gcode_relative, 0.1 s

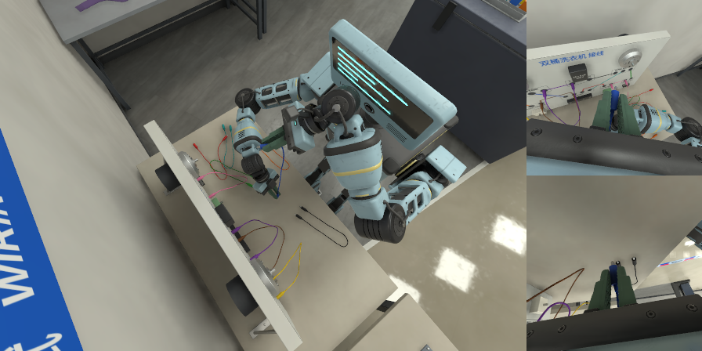R 416 -67 95, -17 59 -79, -96 -27 0, 11. L 460 -83 580, 64 -37 -67, -50 -86 0, 12. Base. Camera 650 163 1133, -22 -31 -93, -80 60 -1

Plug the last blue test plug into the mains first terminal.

T1 G91 G1 X0.3 Y-1.4 Z5.5 A0.0 B0.0 C0.0 S0.4
T2 G91 G1 X1.1 Y4.2 Z-5.8 A0.0 B0.0 C0.0 S0.0
